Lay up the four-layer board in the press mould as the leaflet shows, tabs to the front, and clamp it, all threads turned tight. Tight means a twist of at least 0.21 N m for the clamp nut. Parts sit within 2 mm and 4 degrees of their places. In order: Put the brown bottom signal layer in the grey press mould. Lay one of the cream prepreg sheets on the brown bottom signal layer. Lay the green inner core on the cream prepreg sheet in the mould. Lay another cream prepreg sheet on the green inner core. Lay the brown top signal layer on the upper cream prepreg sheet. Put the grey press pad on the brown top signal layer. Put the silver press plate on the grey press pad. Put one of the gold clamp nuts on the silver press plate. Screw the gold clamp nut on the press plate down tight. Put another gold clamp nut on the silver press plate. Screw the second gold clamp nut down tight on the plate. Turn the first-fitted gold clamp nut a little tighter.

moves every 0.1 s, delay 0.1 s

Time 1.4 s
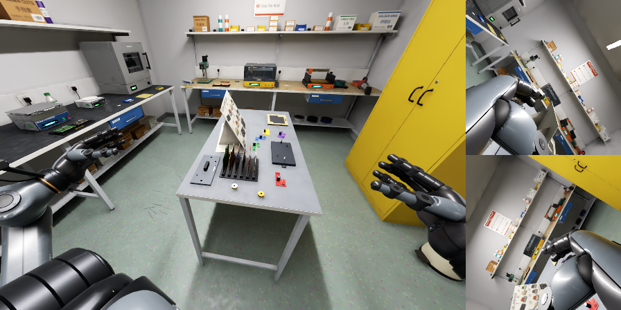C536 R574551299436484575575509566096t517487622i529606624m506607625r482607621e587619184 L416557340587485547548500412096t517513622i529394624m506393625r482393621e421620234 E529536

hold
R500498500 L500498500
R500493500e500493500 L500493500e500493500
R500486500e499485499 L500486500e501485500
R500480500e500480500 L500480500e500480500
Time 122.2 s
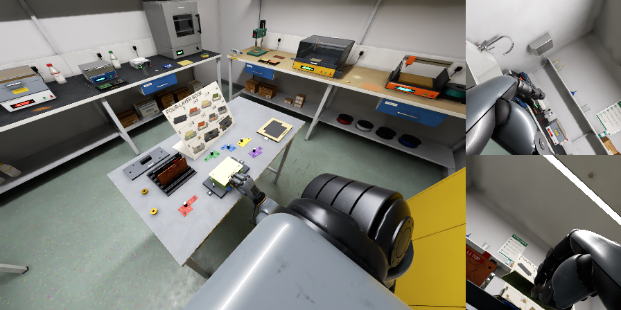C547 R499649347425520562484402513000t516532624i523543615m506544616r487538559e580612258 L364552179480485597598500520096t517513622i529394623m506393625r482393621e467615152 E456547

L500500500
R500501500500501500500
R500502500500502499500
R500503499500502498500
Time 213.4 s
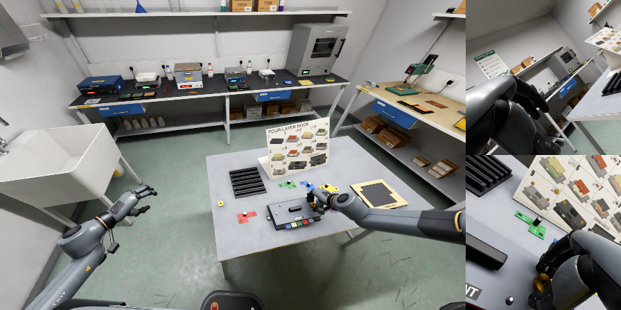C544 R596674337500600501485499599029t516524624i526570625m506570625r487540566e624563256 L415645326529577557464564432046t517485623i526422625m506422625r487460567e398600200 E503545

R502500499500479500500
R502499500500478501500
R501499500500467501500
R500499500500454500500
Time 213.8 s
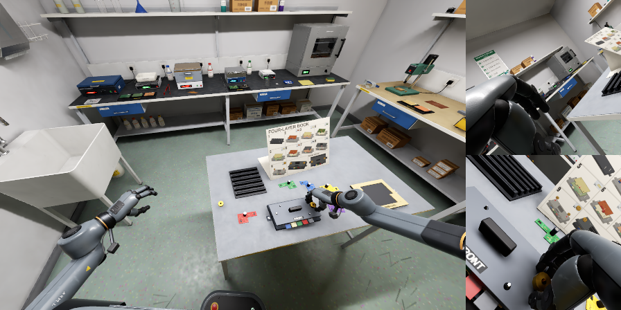C544 R597674337500600500451500587029t516524624i526570625m506570625r487540566e623575248 L415645326529577557464564432046t517485623i526422625m506422625r487460567e398600201 E503545

R500500500500447500500
R500499502500446501500
R500499502499452501500
R500499501499461500500
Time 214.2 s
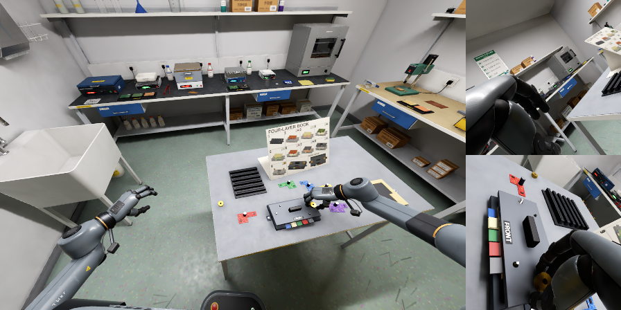C544 R597674337499600502404498527029t516524624i526570625m506570625r487540566e615583261 L414645326529577557464564432046t517485623i526422625m506422625r487460567e398600200 E503545

R500498501499476499500
R500498501500491499500
R500499500500498499500
hold
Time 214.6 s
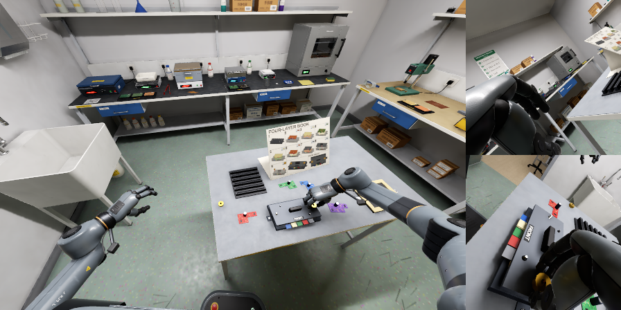C544 R597673336499600501400499498029t516524624i526570625m506570625r487540566e612584266 L415645326529577557464564432046t517485623i526422625m506422625r487460567e399600200 E503545

Rt500502500i500497500m500498500
Rt500506500i499494500m500494500
R500500500i499494500
Rt500505500i499493500m500494500
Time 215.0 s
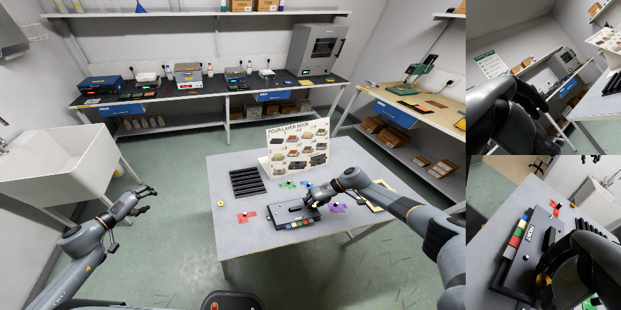C544 R597673337499600501400499498023t516527624i525566625m506567625r487540566e611584267 L415645326529577557464564432046t517485623i526422625m506422625r487460567e398600200 E503545

R501500499t501504499i500497499m500498499
Rt502518494i499491497m500492496r500500498
R501500500499501500500t504530488i499486494m500486493r500500497
R500500500499511500500t504533486i499483494m500483492
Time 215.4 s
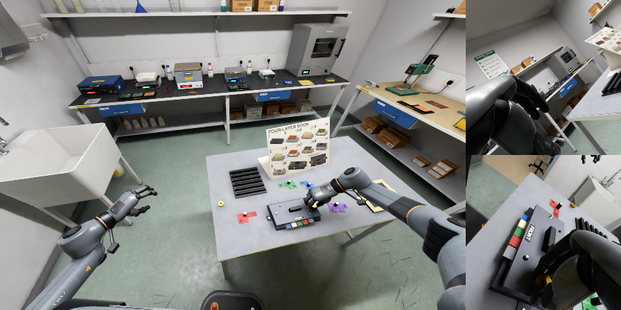C544 R598674336499600500400499498019t516529623i525564625m506565625r487541565e611584267 L415645326529577557464564432046t517485623i526422625m506422625r487460567e398600200 E503545

R499500500500525500500t504527490i499486495m500486494r500500497
R499500499501538500500t503522492i499488496m500488495r500500497
R499500499501547500500t503524491i499487496
R499500500500551500500t504527489i499486495m500486494r500500497
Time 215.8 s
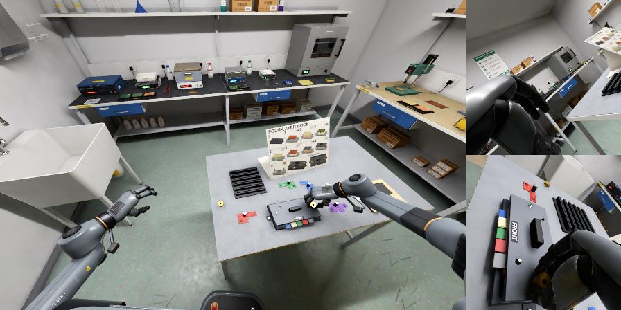C544 R597674337499600500413499549018t516530623i525564624m506565624r487541561e619581254 L415645326529577557464564432046t517485623i526422625m506422625r487460567e398600200 E503545

R499500500500551500500t504530487i499484494m500484493
R499500500501543500500t504532487i499483494r500501497
R499500500501534500500
R499500501500528500500m500483493r500501498
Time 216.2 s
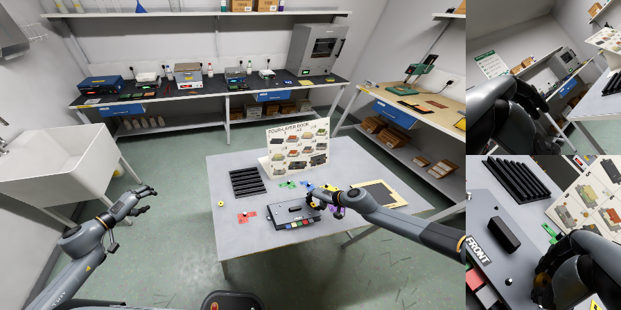C544 R597674337499600500461500592017t516530623i525563624m506565624r487541558e624571249 L415645326529577557464564432046t517485623i526422625m506422625r487460567e398600200 E503545

R499500501500522500500
R499500501500517500500
R499500501500518500500t505531487i499484494r500501499e491473531
R499499501500524500500
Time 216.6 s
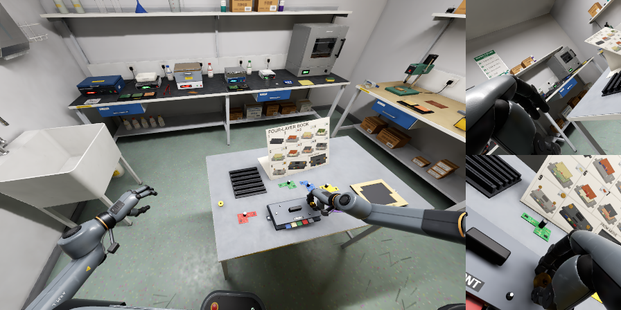C544 R596674337498600500491499600017t515530623i525563624m506565624r487542557e622558261 L415645326529577557464564432046t517485623i526422625m506422625r487460567e398600200 E503545

R500499502500530499500e489485524
R500499503500538499500t506530488i499485495m500484493e492499515
R501500502500545499500e493509511
R501500501499549499500
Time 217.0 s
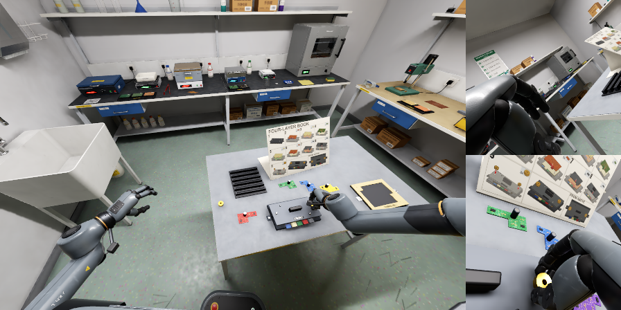C544 R597674337498600501547500588017t517530623i525563625m506564624r486543557e619556268 L415645326529577557464564432046t517485623i526422625m506422625r487460567e398600200 E503545

R501500501499551499500t504529488m500486494
R501501501500552499500e482514523
R502500501500551499500
R502500501499551500500t503528489i499486495m500487494 L501500500
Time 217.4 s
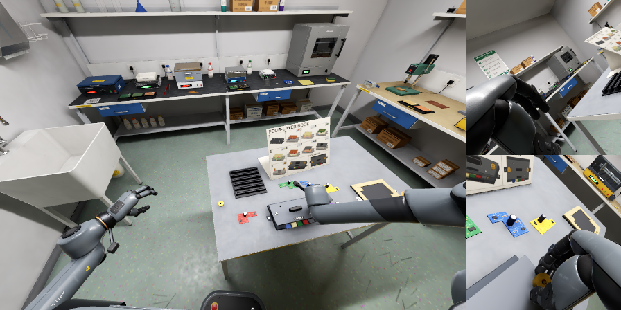C544 R597674337499600501595501530017t518529623i525563625m506564624r486543557e612562277 L415645326529577557464564432046t517485623i526422625m506422625r487460567e398600200 E503545

R502501501500551500500e478515520
R502500500500546500500
R501500500499538500500
R501500500499524500500
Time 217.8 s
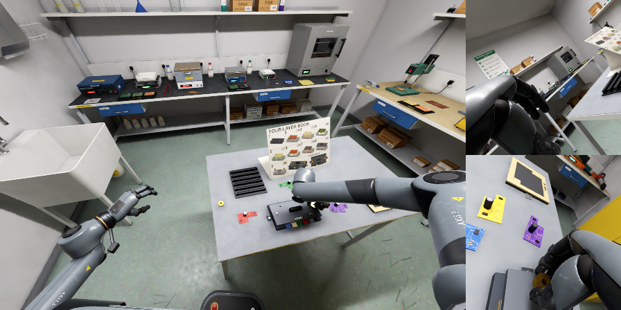C544 R597674337499600500593501463017t517529623i525563624m506564624r486543557e604568283 L415645326529577557464564432046t517485623i526422625m506422625r487460567e398600200 E503545

R501500499500510500500
hold
Rt502529488 L500499499
R500500500t502526490i499488496m500488495
Rt501512497i500494499m500495498
R501500501t501500500i500501500m500500499
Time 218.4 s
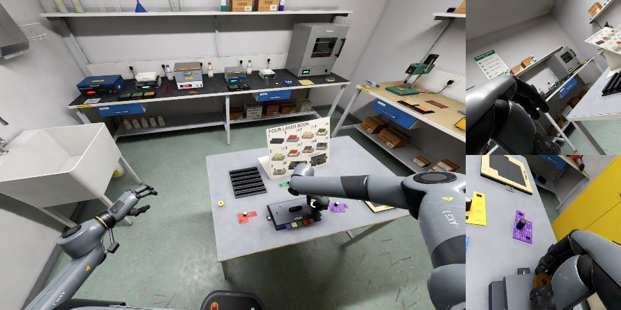C544 R597674337500600500589500455018t517529623i525563625m506564624r486543557e603569284 L415645326529577557464564432046t517485623i526422625m506422625r487460567e398600200 E503545

R501500501500489500500t500499500m500501500
R500500501500474500500t500499500i500502500m500502500 L500500499
R499501500500459500500t500499500i500503500m500502500e515486490
R499501499500449501500t500497500i500504500m500504500
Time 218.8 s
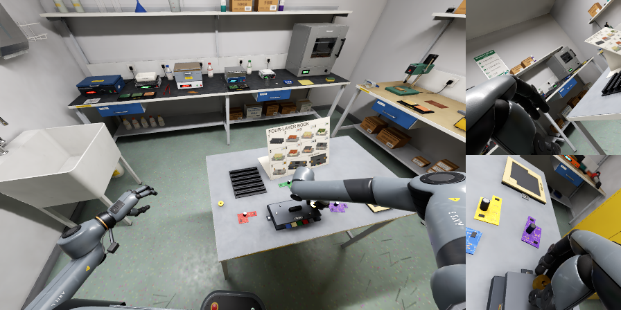C544 R597674337501600500599499489023t518526624i525565625m506566624r486543557e606566282 L415645326529577557464564432046t517485623i526422625m506422625r487460567e398600200 E503545

R499501498499445501500t500496500i500505500r500498504
R498501498499444501500t499497499r500498506e522484477
R498501498500444502500t499499499r500498507
R498500499500442502500t499501500r500499506e519485475
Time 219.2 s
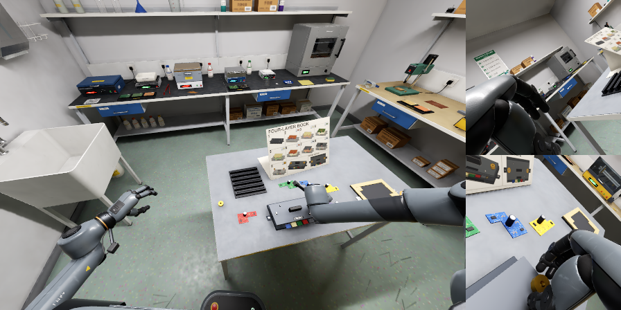C544 R597674338500600500575500566031t517522623i526570625m506570624r487540562e616559273 L415645326529577557464564432046t517485623i526422625m506422625r487460567e398600200 E503545

R498500499500443501500r500500504
R497500500500445501500r500500503
R499501497499454501500t500501500
R501501496499466501500
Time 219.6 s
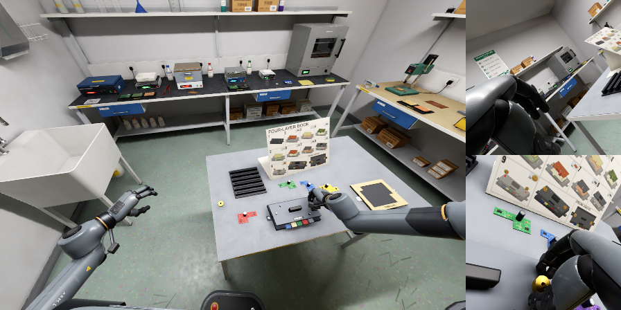C544 R596674337500600500505500600030t517523624i526570625m506570625r487540566e622558262 L415645326529577557464564432046t517485623i526422625m506422625r487460567e398600200 E503545

R501501498499474501500
R501501499499475501500
R501500499499474501500e505531470
R503499498500473500500
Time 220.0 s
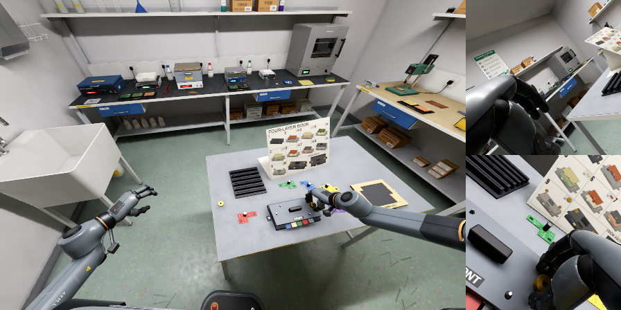C544 R597674337500600499466500594030t517524624i526570625m506570625r487540567e624568252 L415645326529577557464564432046t517485623i526422625m506422625r487460567e398600200 E503545

R501499499500465501500
R501500500500454501500
R501501501500446501500
R500500501500444501500
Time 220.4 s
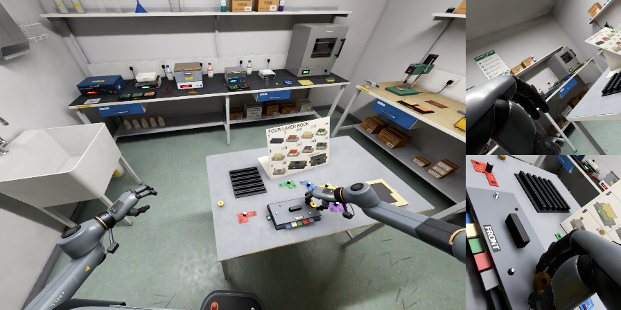C544 R597673337499600501415499553030t517524624i526570625m506570625r487540567e620578254 L415644326529577557464564432046t517485623i526422625m506422625r487460567e398600200 E503545

R500499501499450500500
R500499501499457500500
R500498501499472500500
hold
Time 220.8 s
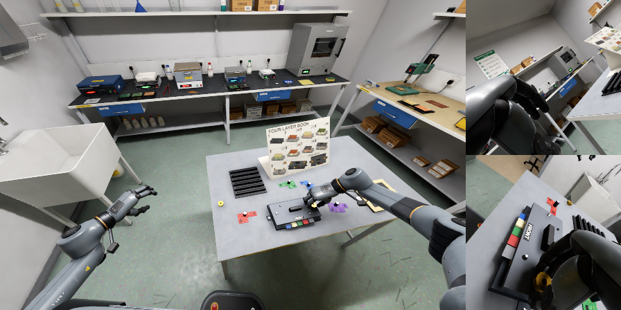C544 R597673337498600501400498493030t517524624i526570625m506570625r487540567e611583268 L415645326529577557464564432046t517485623i526422625m506422625r487460567e398600200 E503545

R500500499499498499500
R500500499
R500500500500500500500i500499500
Rt500506500i500495500m500494500
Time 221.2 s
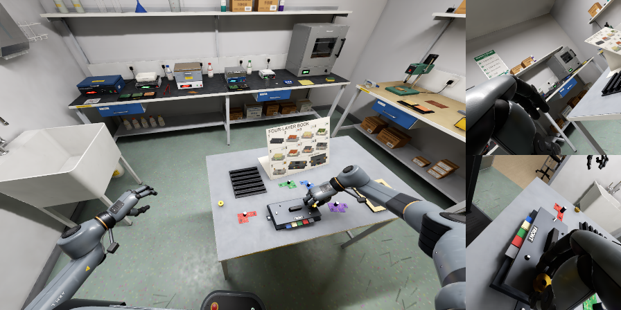C544 R597673337499600500400499491030t517524624i526570625m506570625r487540567e610583269 L415645326529577557464564432046t517485623i526422625m506422625r487460567e398600200 E503545

R501500500t500510500m500490500
R501500499t500505500i499495500m500495500
Rt500499500i499495500m500500499
Rt501508498i500496499m500495498
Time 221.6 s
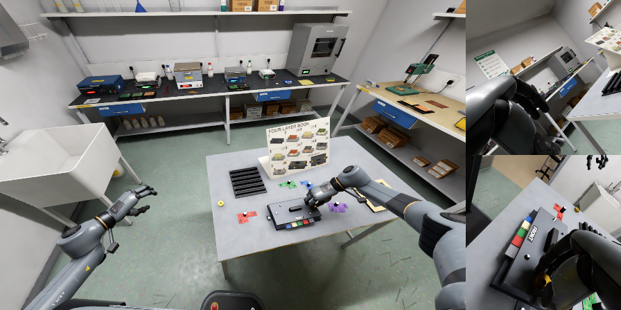C544 R598673336499600500400499491022t516527624i525565625m506566625r487540567e610583269 L415645326529577557464564432046t517485623i526422625m506422625r487460567e398600200 E503545

Rt502522493i499491497m500488495r500500497
R501500500500509500500t504534487i499485494m500483493
R500500499500524500500t503531488r500500497
R499500500501539500500t502523492i499490497m500486495r500500497
R499500501501549500500t502525490i499489496m500484493r500500497
